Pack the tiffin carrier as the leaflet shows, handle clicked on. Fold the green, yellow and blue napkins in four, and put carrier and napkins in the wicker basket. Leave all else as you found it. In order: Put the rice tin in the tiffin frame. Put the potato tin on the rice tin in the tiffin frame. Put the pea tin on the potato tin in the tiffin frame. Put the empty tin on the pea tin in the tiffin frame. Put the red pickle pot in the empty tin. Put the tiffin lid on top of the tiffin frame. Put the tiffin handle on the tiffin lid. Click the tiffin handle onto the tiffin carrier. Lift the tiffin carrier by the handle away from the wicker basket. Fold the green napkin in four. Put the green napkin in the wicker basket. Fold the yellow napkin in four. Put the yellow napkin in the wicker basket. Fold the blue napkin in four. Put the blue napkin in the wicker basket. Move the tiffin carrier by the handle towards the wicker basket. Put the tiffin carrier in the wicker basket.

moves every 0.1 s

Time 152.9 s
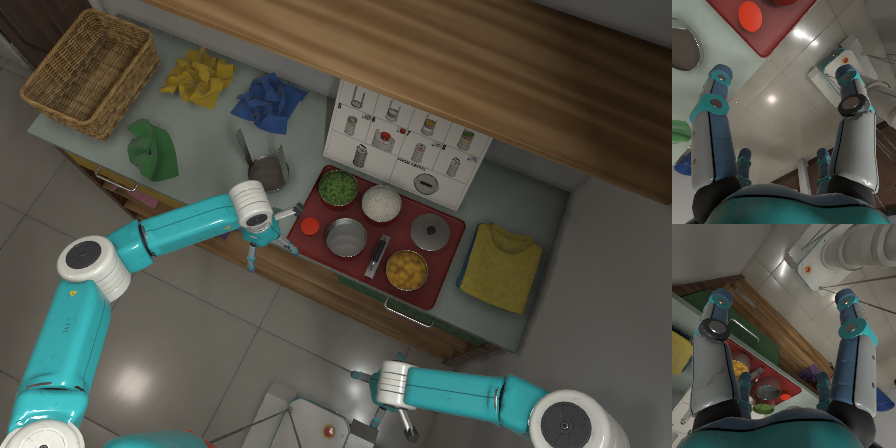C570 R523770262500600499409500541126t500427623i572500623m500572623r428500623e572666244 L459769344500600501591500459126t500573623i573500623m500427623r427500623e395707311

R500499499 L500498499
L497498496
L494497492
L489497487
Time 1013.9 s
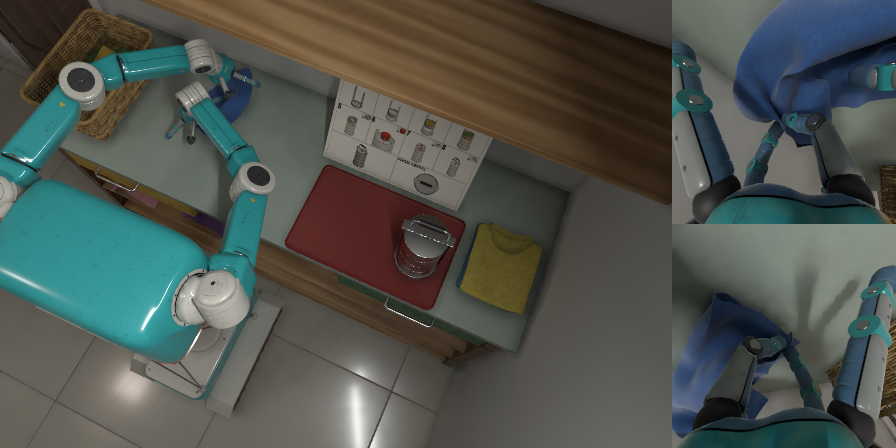C570 R395822458473592530439460569000t500494622i595500609m500507622r405500609e448778381 L422813490518590540462544419000t500506622i596500608m500492622r404500609e350749434

hold
hold
hold
Rt500493501m500507501
Rm500507500
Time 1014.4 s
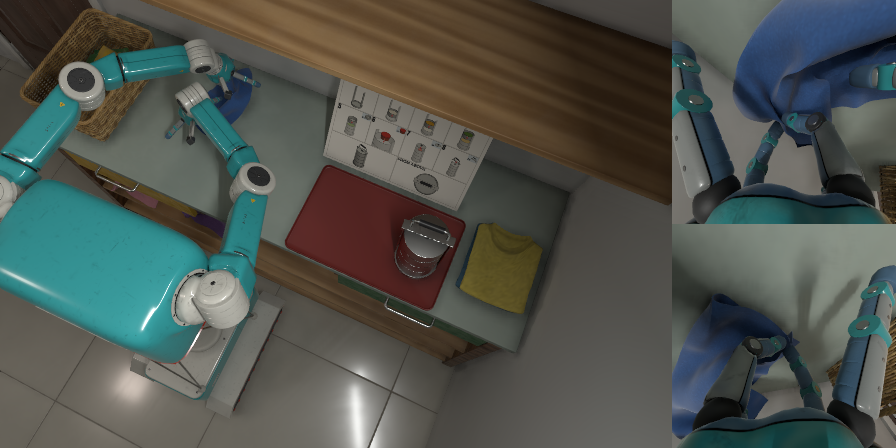C570 R394823458473591530440459569001t500493622i595500609m500507622r405500609e448778381 L422813490518590540462544419000t500506622i596500608m500492622r404500609e350749434

hold
Rm500507499
Rm500507500
Rm500508500
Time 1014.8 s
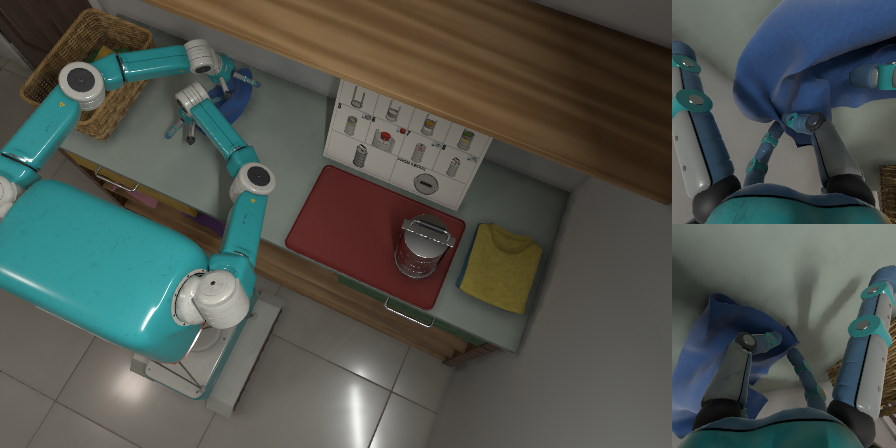C570 R394823458473591530440459569014t500487623i595500609m500515621r405500609e448778381 L422813490518590540462544419000t500506622i596500608m500492622r404500609e350749434

Rm500510501
Rm500510501
Rm500511501
Rm500511501
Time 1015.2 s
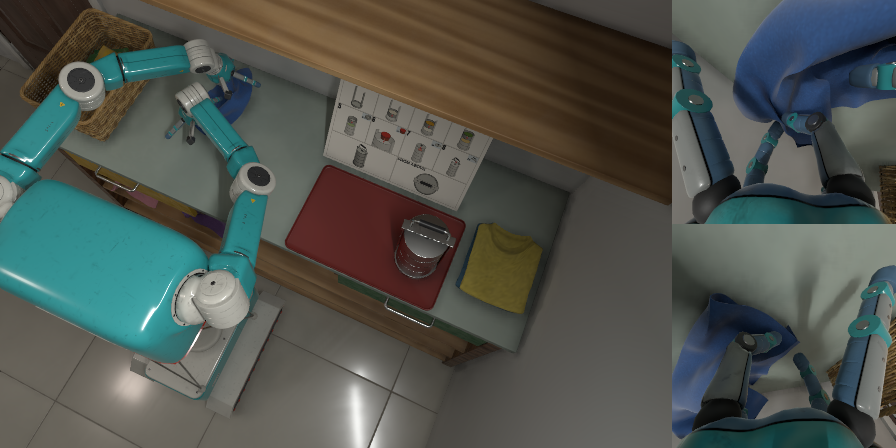C570 R394823458473591530440459569025t500487623i595500609m500526623r405500609e448778381 L422813490518590540462544419000t500506622i596500608m500492622r404500609e350749434

Rm500511501
Rm500510500
R500498499t500490500m500494500
R500495498t500481500m500497500
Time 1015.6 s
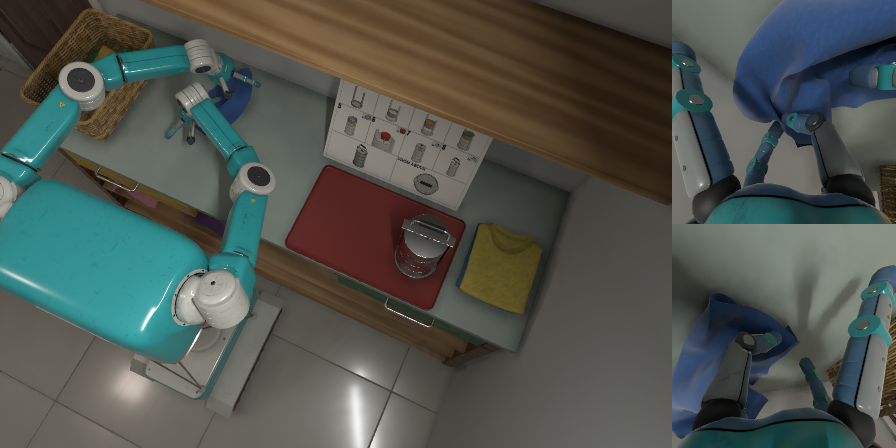C570 R394823458473591530440459569037t500485624i595500609m500536623r405500609e448778381 L422813490518590540462544419000t500506622i596500608m500492622r404500609e350749434

R501491496m500496500
R503487493
R505485490499501499500
R508486486498502499500
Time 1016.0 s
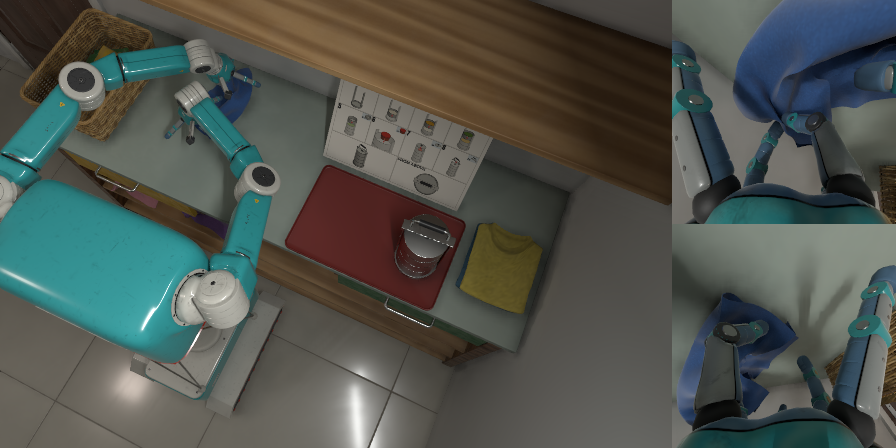C570 R396818455474592530440460569050t500468624i595500609m500532623r405500609e452778381 L422813490518590540462544419000t500506622i596500608m500492622r404500609e350749434

R511488484498502499500
R514491482498503498500e521500495
R515492481498503498500e521499495
R515492481498503498500
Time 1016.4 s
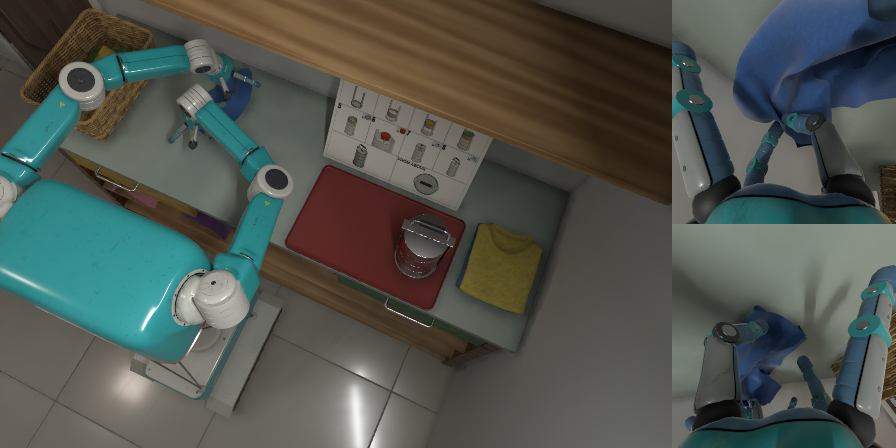C570 R402814448477593529442463573050t500468623i595500609m500532623r405500609e460778379 L422813490518590540462544419000t500506622i596500608m500492622r404500609e350749434

R515492481498503499500
R515492481497503499500
R516492481497502498500
R516493482498503498500
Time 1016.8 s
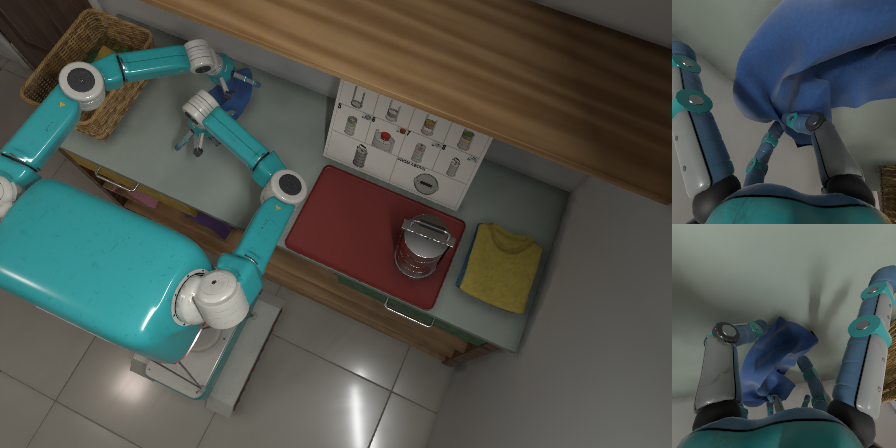C570 R409811440480595526444467576050t500468623i595500609m500532623r405500609e468778376 L422813490518590540462544419000t500506622i596500608m500492622r404500609e350749434

R516494482498503498500
R517494482497503498500
R518494483496503498500
R518494483496504498500
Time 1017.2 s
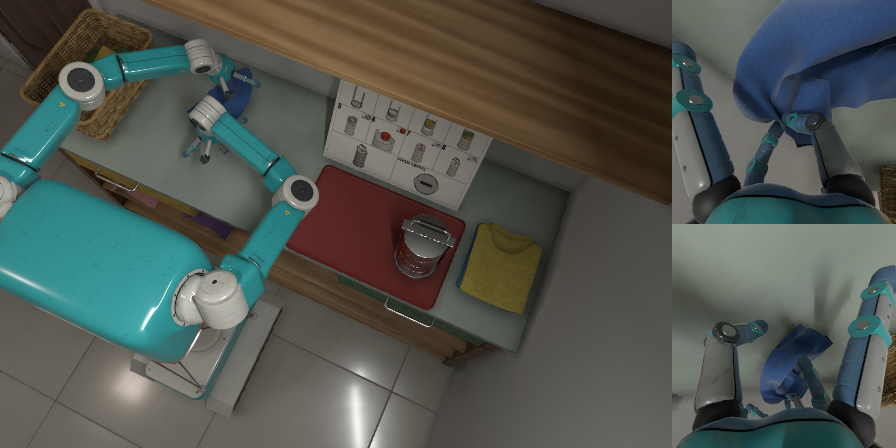C570 R416809432484596523447472580050t500468623i595500609m500532623r405500609e475779372 L422813490518590540462544419000t500506622i596500608m500492622r404500609e350749434

R518495483497504498500
R518495483497504498500
R518495483497504498500
R518495483496503498500
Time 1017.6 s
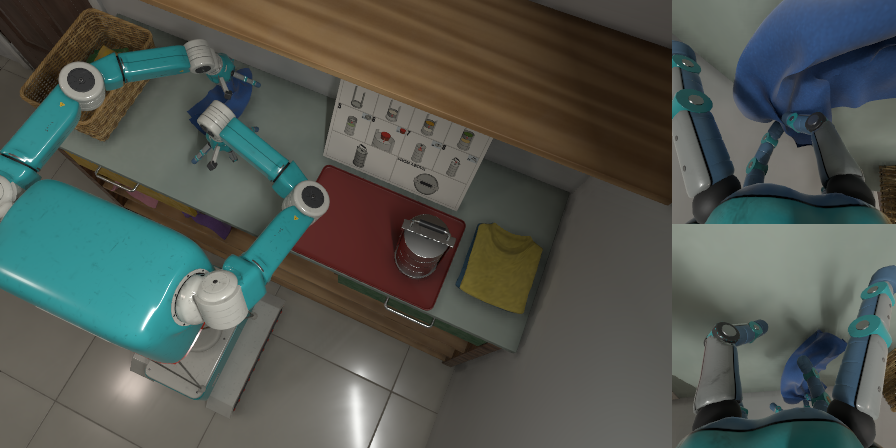C570 R424808425488597520451477584050t500468623i595500609m500532623r405500609e481779368 L422813490518590540462544419000t500506622i596500608m500492622r404500609e350749434

R518495483496503498500e518491491
R519495483497504498500e520485491
R518495484497504498500e518488490
R515495486497503499500e515488491
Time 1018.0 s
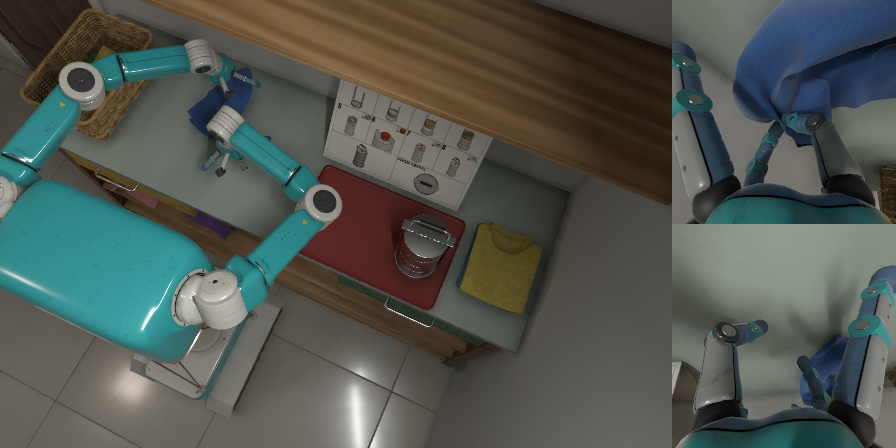C570 R432806417492599515455483588050t500468623i595500609m500532623r405500609e489774364 L422813490518590540462544419000t500506622i596500608m500492622r404500609e350749434

R513496488497502499500e514486492
R510496491498502499500e510490494
R507497493499502499500
hold
